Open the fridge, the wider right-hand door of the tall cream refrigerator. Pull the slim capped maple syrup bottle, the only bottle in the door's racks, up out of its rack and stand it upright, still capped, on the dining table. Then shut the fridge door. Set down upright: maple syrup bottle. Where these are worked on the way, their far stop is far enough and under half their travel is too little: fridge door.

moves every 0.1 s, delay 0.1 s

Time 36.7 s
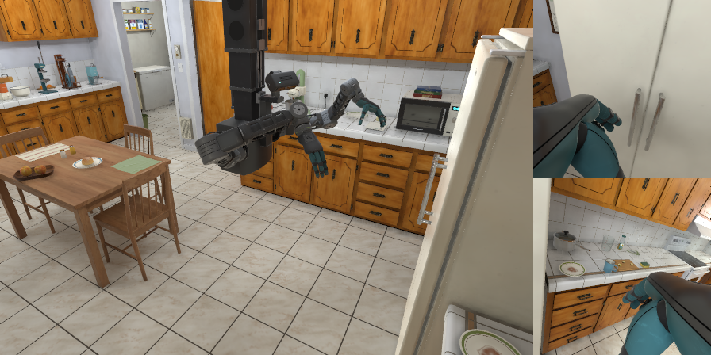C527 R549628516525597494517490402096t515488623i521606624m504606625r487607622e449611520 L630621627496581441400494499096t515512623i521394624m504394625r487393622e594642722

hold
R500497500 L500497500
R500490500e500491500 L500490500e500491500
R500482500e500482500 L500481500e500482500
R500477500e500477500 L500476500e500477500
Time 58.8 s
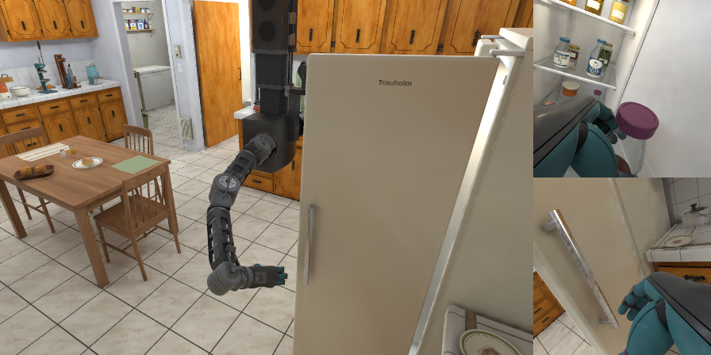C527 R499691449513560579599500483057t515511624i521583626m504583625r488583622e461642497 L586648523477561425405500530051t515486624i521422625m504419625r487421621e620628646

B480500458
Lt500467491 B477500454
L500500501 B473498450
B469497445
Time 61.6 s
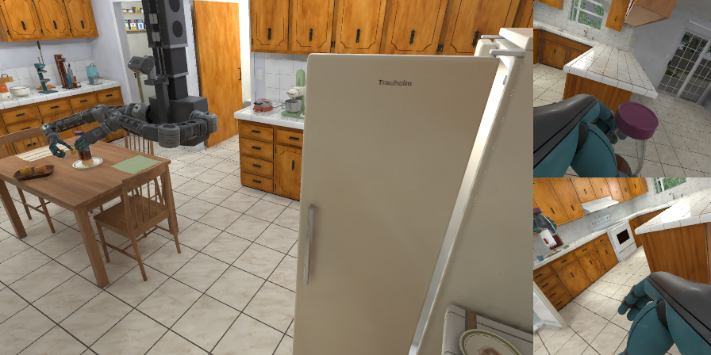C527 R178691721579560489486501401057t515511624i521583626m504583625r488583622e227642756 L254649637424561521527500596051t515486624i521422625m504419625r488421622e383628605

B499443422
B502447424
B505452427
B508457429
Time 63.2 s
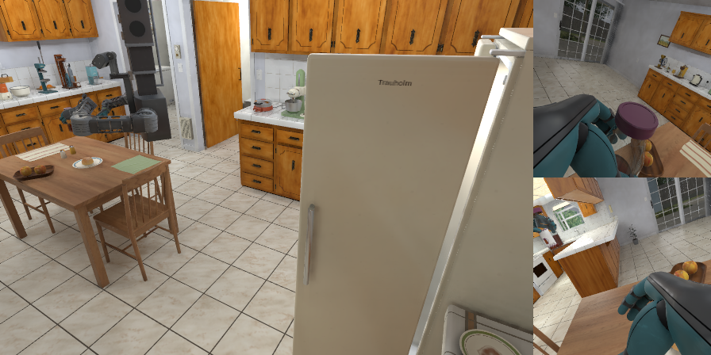C527 R173691865554560441426500432057t515511624i521583626m504583625r488583622e236642865 L179648751454561564582500558051t515486624i521422625m504419625r488421622e257628649

B503496483
B502497488
B501498493
hold
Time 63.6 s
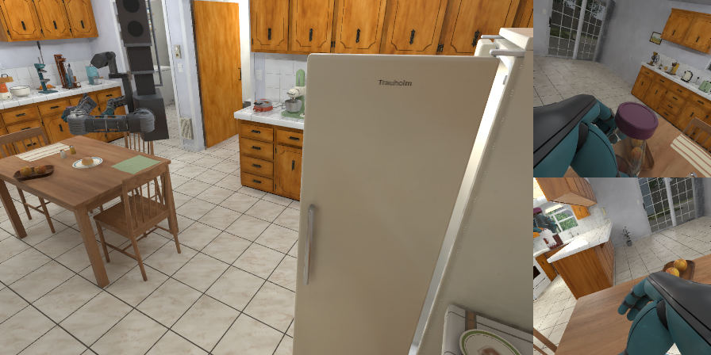C527 R178691872552560439423501436057t515511624i521583626m504583625r488583622e240642870 L178648758457561566584500554051t515486624i521422625m504419625r488421622e250628653

hold
hold
hold
L500516496
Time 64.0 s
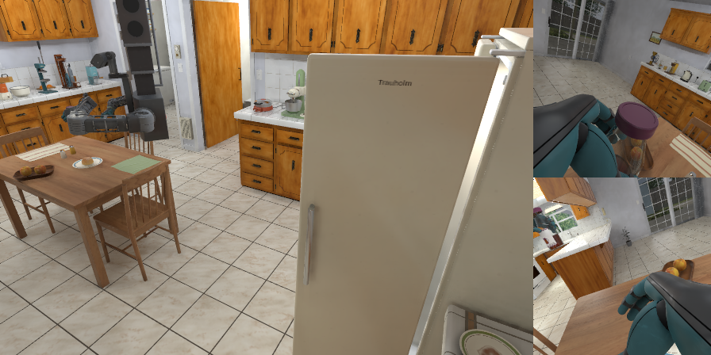C527 R178691872552560439423501436057t515511624i521583626m504583625r488583622e241642871 L178648758458561567584500554051t515486624i521422625m504419625r488421622e249628654

L500534492500499500500
L501547490e502523492
L501549490500499500500e503523494
L500551488499498499500e504524493
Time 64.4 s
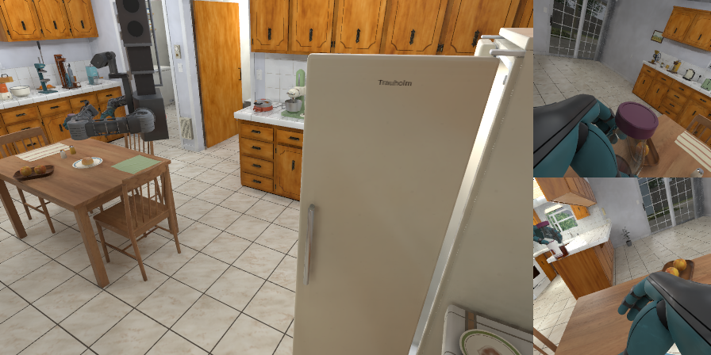C527 R178691872552560439423501436057t515511624i521583626m504583625r488583622e241642871 L178663755457561566584500554051t515486624i521422625m504419625r488421622e250634651

L500552488e505526493
L500552489500499500500e505525495
L500551488500498500500e508535495
L500551488e511541496
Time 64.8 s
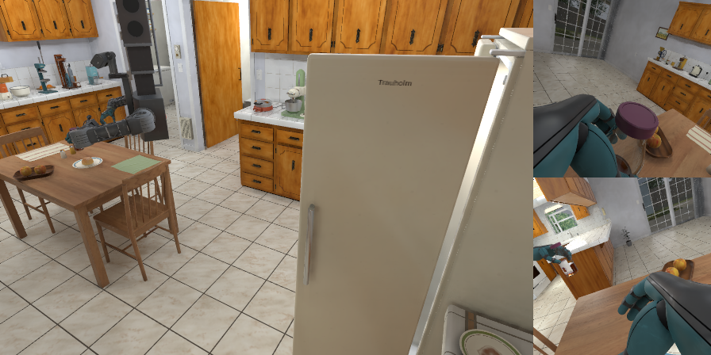C527 R178691872552560439423501436057t515511624i521583626m504583625r488583622e241642871 L178685750456562565583500556051t515486624i521422625m504419625r488421622e252645649

L501553488499498499500e515546497
L501551488e516543499
L500551488e515535500
L500551488500499500500e512527501
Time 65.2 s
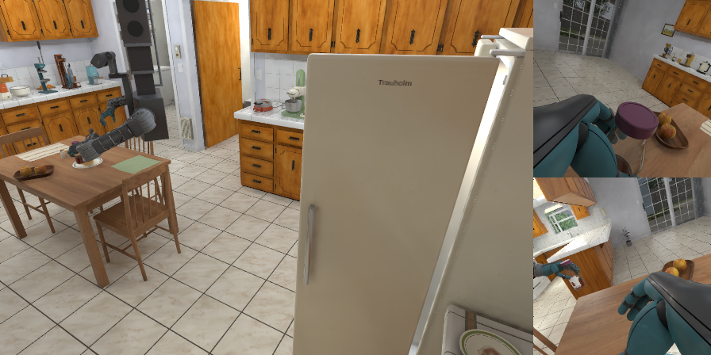C527 R178691872551560439423501436057t515511624i521583626m504583625r488583622e241642871 L179708745455563563582500558051t515486624i521422625m504419625r488421622e257663647

L500551488499498500500e511523503
L500551488e512525505
L501550489500499500500e518532506
L501546489500498499500
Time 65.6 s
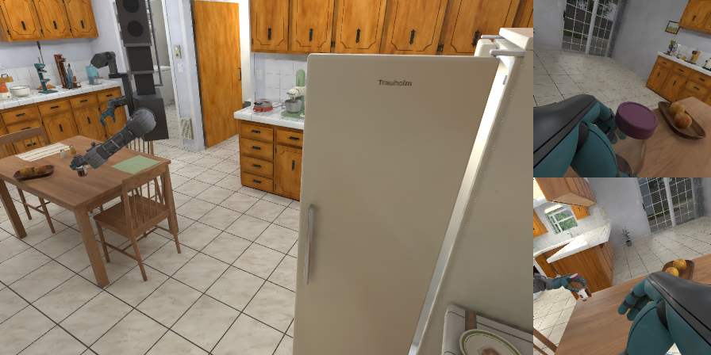C527 R178691872551560439423501436057t515511624i521583626m504583625r488583622e241642871 L178730740454563562581501559051t515486624i521422625m504419625r488421622e263674649

L501540490e517526508
L499531492e516523508
L500525494
L501516497
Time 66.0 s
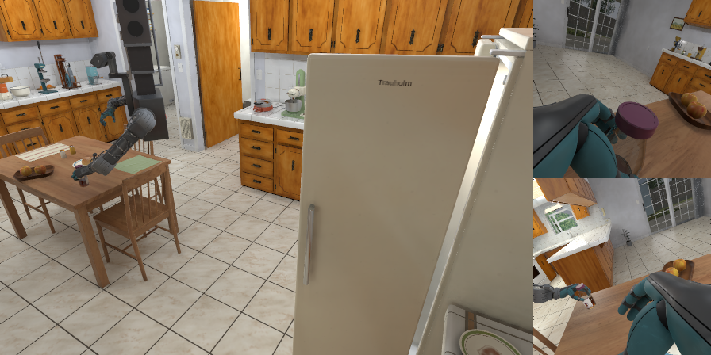C527 R178691872551560439423501436057t515511624i521583626m504583625r488583622e241642871 L179746736454564562580500560051t515486624i521422625m504419625r488421622e270686652

L500509499r500506499e506509505
L499506500500499500500e507510505
L500505500e506509505
L500503500
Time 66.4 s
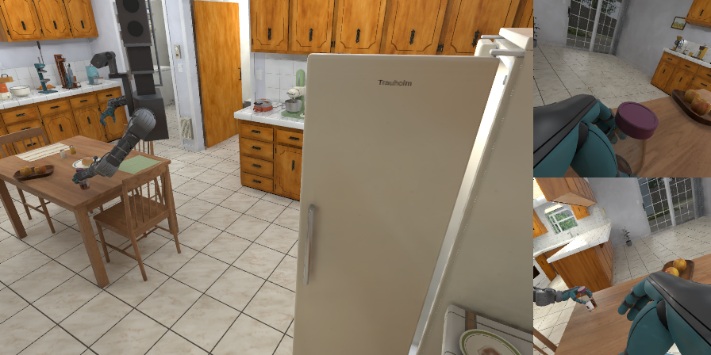C527 R178691872552560439423501436057t515511624i521583626m504583625r488583622e241642871 L179750736453564561579500561051t515486624i521422625m504419625r487422622e273691654

L500501499
hold
hold
L500499500
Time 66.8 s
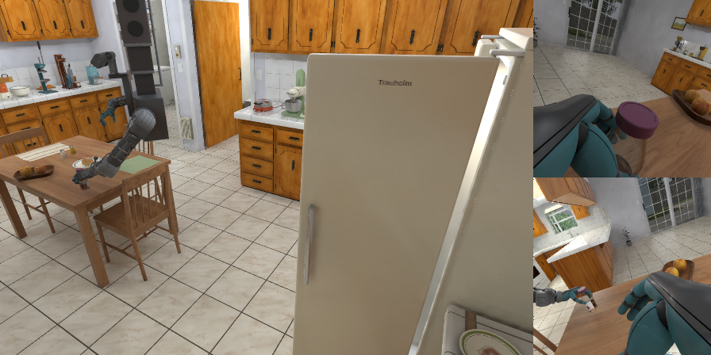C527 R178691872551560439423501436057t515511624i521583626m504583625r488583622e241642871 L179751736453564561579500561050t516486624i521422625m504419625r487422622e274692654

hold
hold
hold
L500500500t500471494i500514498m500510498r501505499
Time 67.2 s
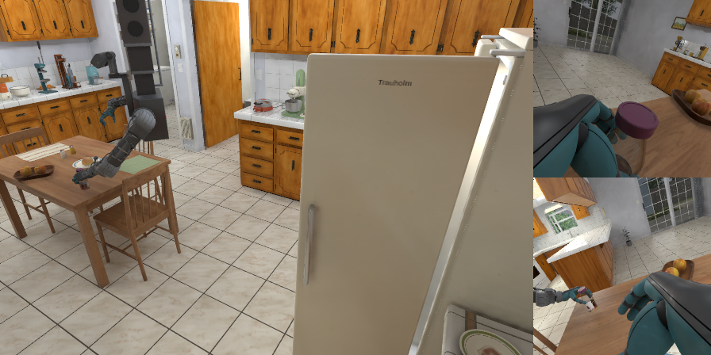C527 R178691872552560439423501436057t515511624i521583626m504583625r488583622e241642871 L179750736453564561579500561050t516486624i521422625m504419625r487422622e274692654

Lt500488499i500506500m500504500r500502500
Lt500501500i500499500m500499500r500499500
Lt500502500i500497500m500497500r500497500
Lt500504500i500495500m500495500r500495500
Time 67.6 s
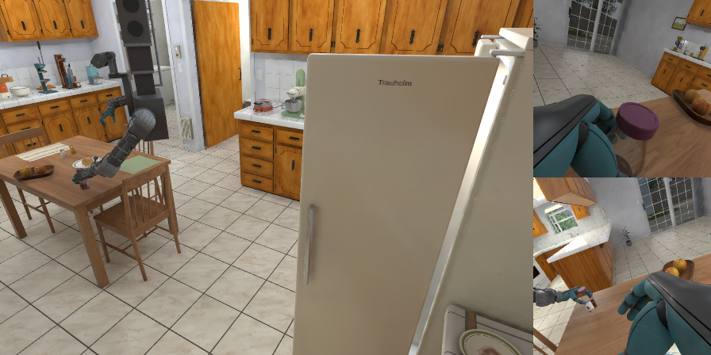C527 R178691872551560439423501436057t515511624i521583626m504583625r488583622e241642871 L179750736453564561579500561054t515488624i521421625m504418625r487421622e274692654

Lt500514500i500486500m500486500r500487500
Lt500514500m500490500r500487500
Lt500508500i500492500m500495500
Lt500501500
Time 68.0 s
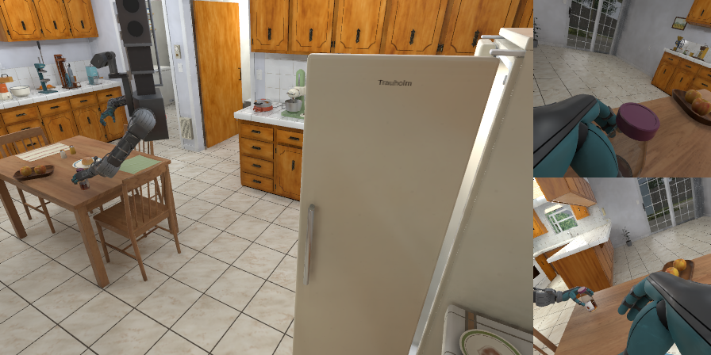C527 R178691872551560439423501436057t515511624i521583626m504583625r488583622e241642871 L179750736453564561579500561080t516501625i521407626m504406625r487408622e274692654

L503494496
L508486490t500499500
L512477484
L515470480e508486469
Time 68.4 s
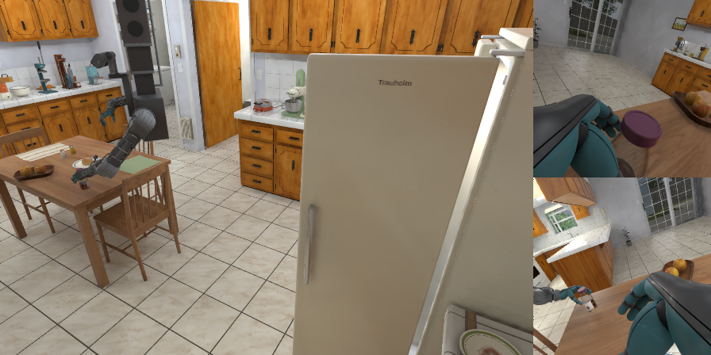C527 R178691872551560439423501436057t515511624i521583626m504583625r488583622e241642871 L181747733453564561579500561079t515500625i521406626m504407626r487406622e275691651

L516463479500499500500e508482467
L516458479500498500500e509482469
L515455481500496500500e508484474
L514453484500494500500e505485480
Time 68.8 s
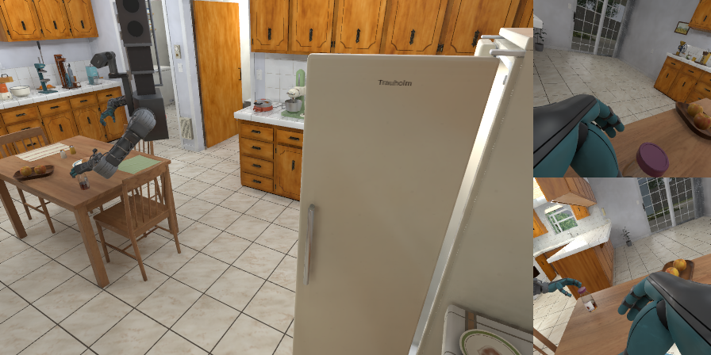C527 R178691872551560439423501436057t515511624i521583626m504583625r488583622e241642871 L188730724452564560578500563079t515500625i521407626m504407626r487406622e279685638

L512451487500492500500e502486486
L511450489500491500500e499487491
L510454490500491500500e497489494
L508460491500492500500e496491496
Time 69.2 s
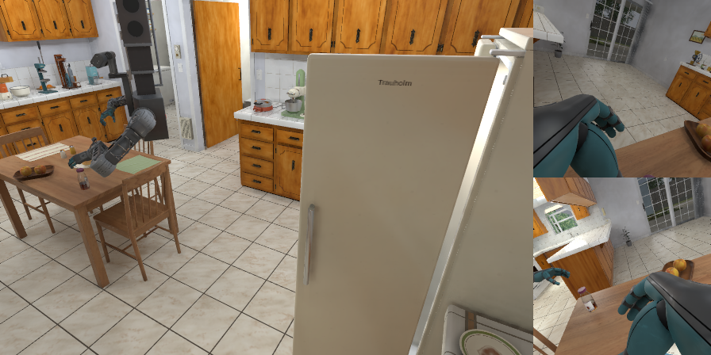C527 R178691872551560439423501436057t515511624i521583626m504583625r488583622e241642871 L193710718445564554570500572079t515500625i521407626m504407626r487406622e280678631

L505474494500495500500e496494498
L502489498
hold
hold
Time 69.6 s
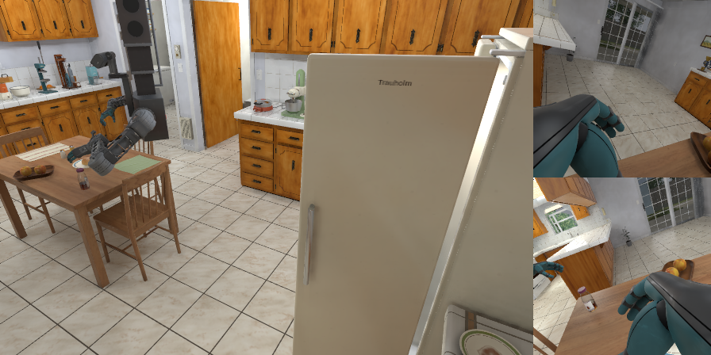C527 R178691872552560439423501436057t515511624i521583626m504583625r488583622e241642871 L194701716442564550565500576079t515500625i521407626m504407626r487406622e279676630

hold
hold
hold
B500501503
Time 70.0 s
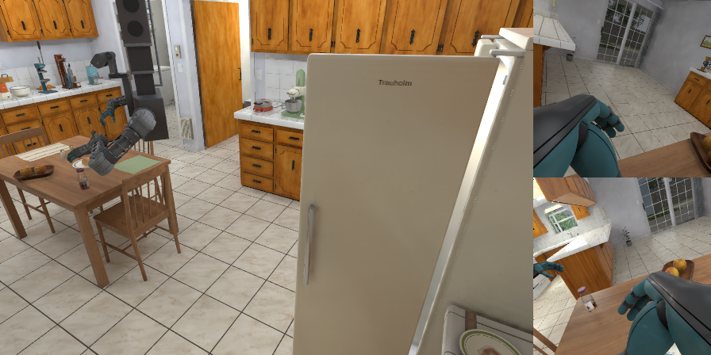C527 R178691872551560439423501436057t515511624i521583626m504583625r488583622e241642871 L194701716442564550565500576079t515500625i521407626m504407626r487406622e279676630

B499502508
B497504514
B495505518
B494507523
